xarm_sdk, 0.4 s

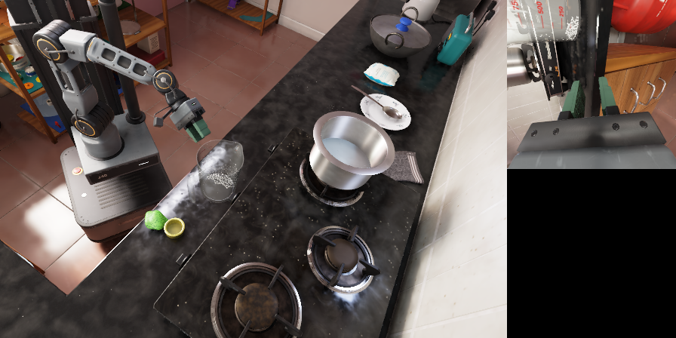R 438 282 872, 82 26 -50, -36 -45 -82, 26. Base. Camera 1022 30 1577, -46 39 -80, 48 86 14
arm.set_servo_cartesian([438.3, 281.9, 871.5, -121.5, -16.1, -62.8])
arm.set_gripper_position(235)
base.move(0.0, 0.0, 0.0)

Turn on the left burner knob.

arm.set_servo_cartesian([474.6, 354.1, 916.7, -112.2, -14.8, -58.3])
